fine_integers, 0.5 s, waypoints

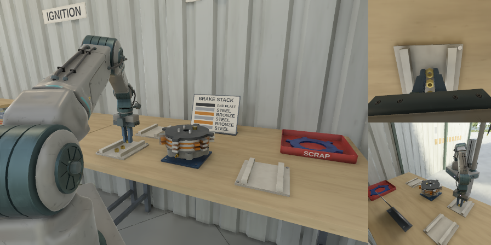R 397 586 37, 0 0 -100, 55 -84 0, 16. Base. Camera 89 -324 370, 55 79 -27, 82 -57 -2
39699,58574,3725,-30078,-8918,-17,1612,0,0,0

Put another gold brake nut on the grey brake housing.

42647,52533,11580,-22812,-21506,-34,5,-1,0,0
